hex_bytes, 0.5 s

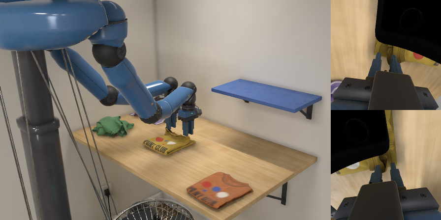R 84 750 1715, -2 100 -2, 75 3 66, 24. L 1 749 1808, -2 100 -2, -75 -2 -66, 23. Base. Camera 815, -1 34 94, 100 4 0

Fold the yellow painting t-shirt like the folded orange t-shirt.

7FF91F8097B17FB7FDBF38066E0807845808801C00800800800
